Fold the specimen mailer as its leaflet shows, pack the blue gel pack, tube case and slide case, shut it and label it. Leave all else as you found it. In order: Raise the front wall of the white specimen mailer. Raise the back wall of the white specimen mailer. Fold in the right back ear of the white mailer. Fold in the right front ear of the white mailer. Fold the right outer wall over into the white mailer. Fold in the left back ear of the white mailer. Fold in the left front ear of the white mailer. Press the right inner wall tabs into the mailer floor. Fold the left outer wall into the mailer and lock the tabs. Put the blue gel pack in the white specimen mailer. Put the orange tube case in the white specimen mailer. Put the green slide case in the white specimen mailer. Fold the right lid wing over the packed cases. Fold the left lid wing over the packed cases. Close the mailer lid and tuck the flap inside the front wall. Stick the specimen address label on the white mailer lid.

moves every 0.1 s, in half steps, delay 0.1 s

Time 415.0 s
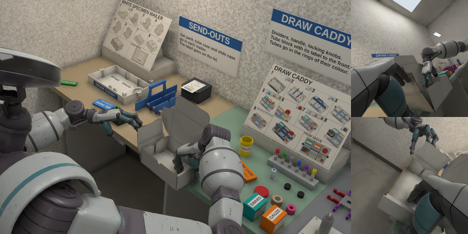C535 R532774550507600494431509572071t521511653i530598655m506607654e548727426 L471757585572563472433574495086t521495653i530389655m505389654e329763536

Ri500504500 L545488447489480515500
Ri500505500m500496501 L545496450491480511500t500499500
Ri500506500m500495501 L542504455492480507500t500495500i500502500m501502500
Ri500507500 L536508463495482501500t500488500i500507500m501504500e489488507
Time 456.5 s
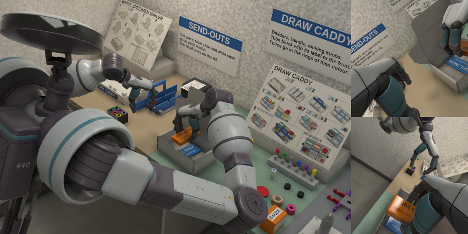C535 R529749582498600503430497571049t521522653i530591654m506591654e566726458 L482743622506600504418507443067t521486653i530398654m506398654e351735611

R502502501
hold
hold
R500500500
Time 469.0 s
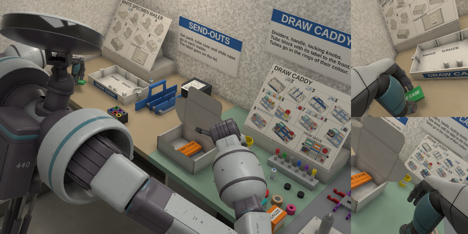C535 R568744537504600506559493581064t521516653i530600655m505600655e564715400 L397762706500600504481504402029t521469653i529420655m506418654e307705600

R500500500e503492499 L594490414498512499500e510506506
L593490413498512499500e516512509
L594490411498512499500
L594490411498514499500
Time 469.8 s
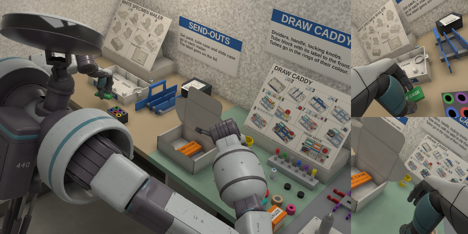C535 R568744537504600506559493581064t521516653i530600655m505600655e564714400 L436758668501600503464503407029t521469653i529420655m506418654e316716602

L594488414498514499500
L593490413498514499500
L591490412500512500500
L593490413500512500500e585550513
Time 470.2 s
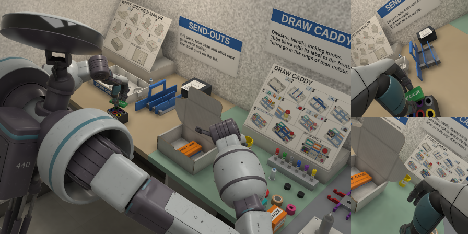C535 R568744537504600506559493581064t521516653i530600655m505600655e564714400 L456756649502600503455503411029t521469653i529420655m506418654e330729605

L593488413498512499500e591546514
L592488415497512501500
L591492412499514502500
R500498500500500500500 L593488413500514500500
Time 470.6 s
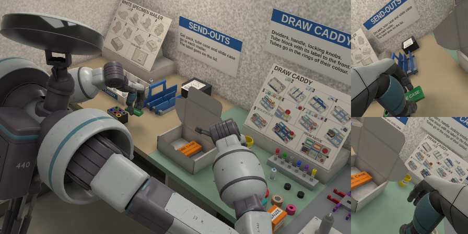C535 R568745537504600506559493581064t521516653i530600655m505600655e564714400 L475754630501600502447503415029t521469653i529420655m506418654e350740607

R500500500 L591490412498512499500
L591490412498512499500e609530496
L593490413498512499500e610522495
L593488413500512500500
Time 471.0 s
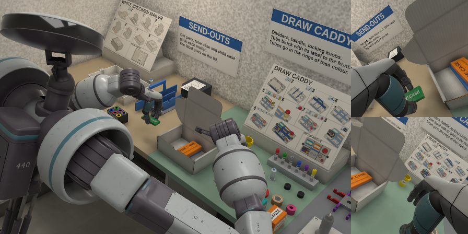C535 R568744537504600506559493581064t521516653i530600655m505600655e565714400 L495752611502600502440503420029t521469653i529420655m506418654e373748607

L591488412500512500500
L591490412500514500500
L591490412499514497500e608508477
L591488412499512497500e606502474
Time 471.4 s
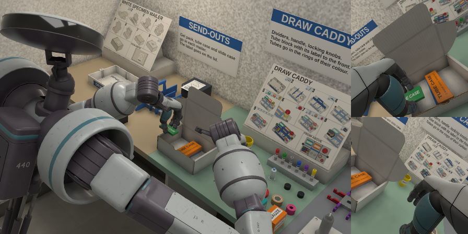C535 R568744537504600506559493581064t521516653i530600655m505600655e565714400 L515749592502600502432503427029t521469653i529420655m506418654e398752603

L570492432500510500500
L534496466
L506500494
hold
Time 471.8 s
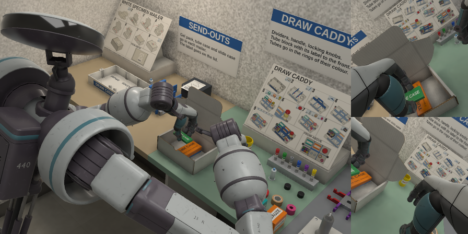C535 R568745537504600506559493581064t521516653i530600655m505600655e564714400 L527748581501600502428503430029t521469653i529420655m506418654e415752599

L498500503499500497500
hold
hold
L509520508
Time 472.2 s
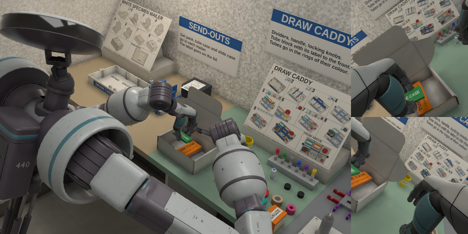C535 R568744537504600506559493581064t521516653i530600655m505600655e564714400 L527748581503600502428503430029t521469653i529420655m506418654e414752599

L517538515
L519544516t503485496m500505498
L514536513
L509540508
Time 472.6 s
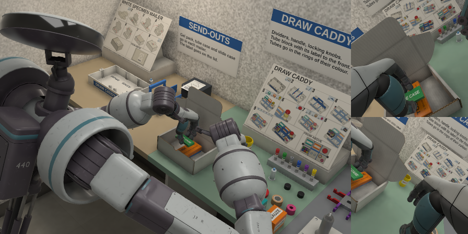C535 R568744537504600506559493581064t521516653i530600655m505600655e564714400 L530755584502600502428503430029t521469653i529420655m505418654e413754598

L505542503
L502538501e486508496
L500528500
L499516502
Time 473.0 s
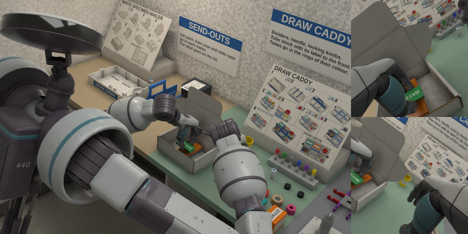C535 R568744537504600506559493581064t521516653i530600655m505600655e564714400 L531763585502600502428503430029t522469653i529420655m505419654e410756596

Lt501485497
L500500500
hold
hold
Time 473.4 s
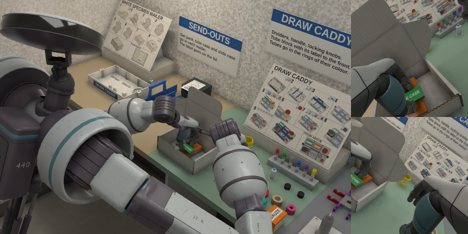C535 R568744537504600506559493581064t521516653i530600655m505600655e565714400 L531765585503600502428503430029t522469653i529420655m505419654e409757596

hold
Lt500492499i500505499m500502500
Lt500500499i500501500m500501500
Lt500501500i500499500m500499500
hold
Lt501500500i500499500m500498500
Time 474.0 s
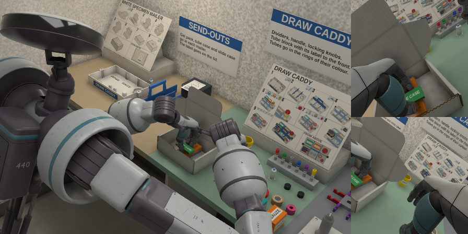C535 R568744537504600506559493581064t521516653i530600655m505600655e565714400 L531765585503600502428503430032t522471653i529419655m505418654e409757596

Lt500501500i500499500
Lt500504500i500494500m500495500
Lt500505500i500492500m500494500
Lt500502500
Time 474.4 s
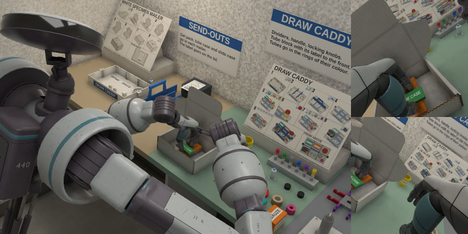C535 R568744537504600506559493581064t521516653i530600655m505600655e565714400 L531765585503600502428503430035t522472653i530417655m505416654e409757596

hold
hold
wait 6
L502502501
hold
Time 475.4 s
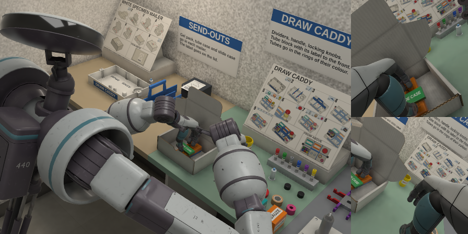C535 R568744537504600506559493581064t521516653i530600655m505600655e565714400 L531765585503600502428503430043t522474653i530410655m505411654e409757596

L500500500
hold
R501500503501500503500t500499500i500502500m500502500 L500494500
R505504515509498519500t500497500i500503500m500503500 L497470498
R512506528520494537500 L492442493
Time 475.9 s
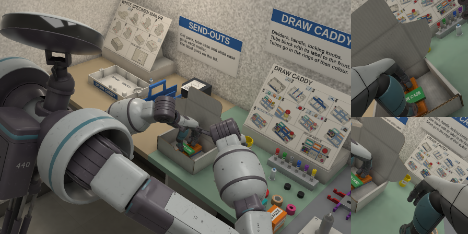C535 R568744537503600506559493581064t521516653i530600655m505600655e565714400 L531764585503600502428503430043t522474653i530410655m505411654e409757596

R515506534525494545500 L486428485
R517506535527494546500 L482434480501502503500i500499500m501499500e521478515
R518508536527494546500 L483460485502520501500t500504500i500496500m501495500
R526508538527494546500 L486486492503538502500t500508500i500493500m500492500
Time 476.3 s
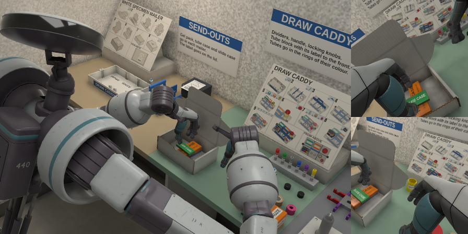C535 R569746545474594521556497583069t521513653i530603655m505603654e563716398 L528751582503600502428504431043t522474653i530410655m505411654e413753598

R543510553526496543500 L485502498503548502500t500511500i500490500m500490500
R565508568523496539500 L488502497504550500500t500511500i500489500m500489500
R574510576523496539500 L488502497503550499500t500511500i500489500m500490500
R567510579523496536500 L488502497502550501500t500507500m500493500
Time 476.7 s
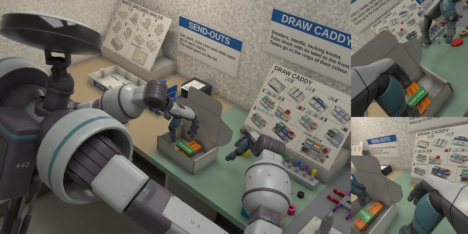C535 R577746556445576534553500585069t521513653i530603655m505603654e562725407 L525749580503600505410505457064t522484653i530400655m506400654e405750604

R536510586515498525500 L487502499502550501500
R501504593508500514500 L485502498503550499500
R471502597e503514583 L483502497503550499500
R460502588e502506568 L485502498503550499500
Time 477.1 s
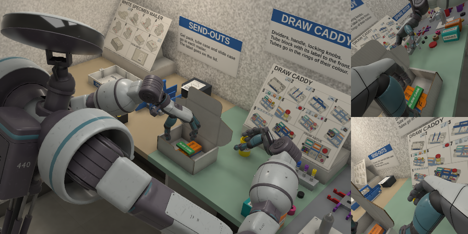C535 R585747575430559541551500586069t521513653i530603655m505603654e561736429 L522750580504600507400505493077t522491653i530393655m506393654e397745609

R472500556 L488502497502550501500
L489502496503550502500
L488502493503550502500
R500500496500500500500 L487502495503550499500
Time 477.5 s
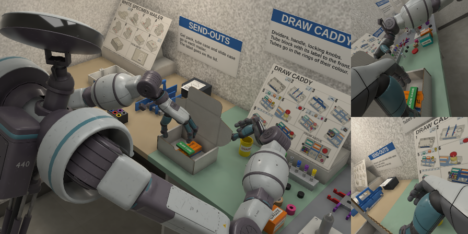C535 R580747588430559541551500586069t521513653i530603655m505603654e561736439 L519750579506599508404504529078t522491653i530393655m506393654e392739614

L488500497503550499500
L487502499502546501500
L493502500501530503500
hold
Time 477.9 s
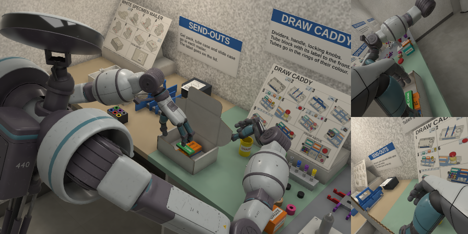C535 R580747587430559541551500586069t521513653i530603655m505603654e561736439 L517750578510599508421503561078t522491653i530393655m506393654e391735617

hold
hold
L494516506500500500500
L490532508
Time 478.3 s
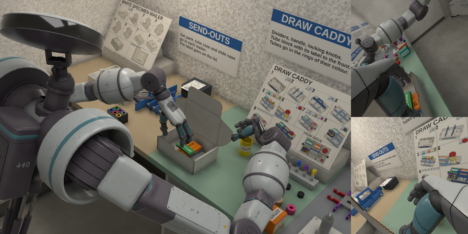C535 R580747587430559541551500586069t521513653i530603655m505603654e561736438 L516750578509599507424502565078t522491653i530393655m506393654e392735617

L493534508
L498526503
L501524498
L501522498
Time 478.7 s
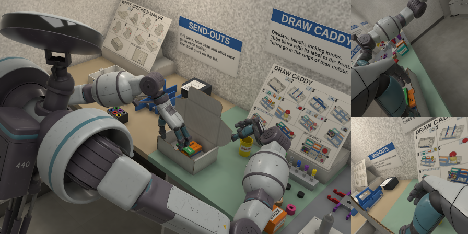C535 R580747587430559541551500586069t521513653i530603655m505603654e561736438 L515756579509599507424502565078t522491653i530393655m506393654e389737616

L500516500500502500500
hold
hold
Li501500500
